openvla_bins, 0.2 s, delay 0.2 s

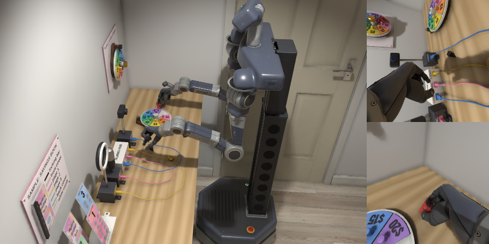R -142 -114 2284, -44 81 40, -39 -57 72, 12, tips 15 28 124, 16 66 125, 7 44 74, -10 40 66, -21 39 59. L -184 115 1849, -58 77 25, 44 56 -70, 8, tips 15 -30 124, 15 -63 126, 7 -44 74, -10 -40 66, -22 -40 59. Base. Camera 2148, 1 -79 -62

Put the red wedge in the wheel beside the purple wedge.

127 128 128 128 128 128 28 128 130 128 128 126 128 128 128 128 128 128 128 128 128 128 128 128 128 128 128 128 21 128 128 128 128 128 128 128 128 128 128 128 128 128 128 128 128 128 128
